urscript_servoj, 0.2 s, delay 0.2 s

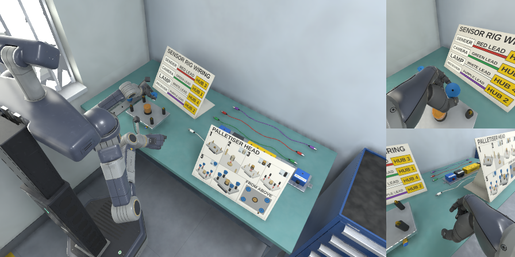R joints -54 -38 26 131 -27 -67 117, 380 -221 114, 56 33 -76, 48 -88 -3, 32, tips 15 14 124, 16 79 125, 6 43 74, -10 40 66, -21 39 60. L joints -41 36 7 81 -35 -76 87, 593 -55 175, 41 -42 -81, -72 -70 0, 19, tips 15 -23 124, 14 -70 125, 6 -45 63, -10 -43 56, -22 -42 51. Torso joints 661. Base. Camera -296 -754 1176, 59 29 -76, 48 -88 4
servoj([-0.9443, -0.6558, 0.4622, 2.2869, -0.4797, -1.1767, 2.0398]) # right
rq_move(170) # right
set_thumb([0.015, 0.014, 0.124]) # right
set_index([0.016, 0.079, 0.125]) # right
set_middle([0.006, 0.043, 0.074]) # right
set_ring([-0.010, 0.040, 0.066]) # right
set_little([-0.021, 0.039, 0.060]) # right
servoj([-0.7137, 0.6199, 0.1160, 1.4080, -0.6079, -1.3238, 1.5153]) # left
rq_move(204) # left
set_thumb([0.015, -0.023, 0.124]) # left
set_index([0.014, -0.070, 0.125]) # left
set_middle([0.006, -0.045, 0.063]) # left
set_ring([-0.010, -0.043, 0.056]) # left
set_little([-0.022, -0.042, 0.051]) # left
set_torso([0.661])
set_base([0.000, 0.000, 0.0000])

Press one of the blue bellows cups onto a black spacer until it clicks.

servoj([-0.9446, -0.6552, 0.4615, 2.2871, -0.4804, -1.1775, 2.0397]) # right
rq_move(171) # right
set_index([0.015, 0.079, 0.125]) # right
servoj([-0.7901, 0.7015, 0.0806, 1.2498, -0.6477, -1.3045, 1.6347]) # left
rq_move(246) # left
set_thumb([0.017, -0.061, 0.108]) # left
set_index([0.021, -0.032, 0.108]) # left
set_middle([0.006, -0.044, 0.064]) # left
set_ring([-0.010, -0.044, 0.056]) # left
set_little([-0.021, -0.041, 0.052]) # left
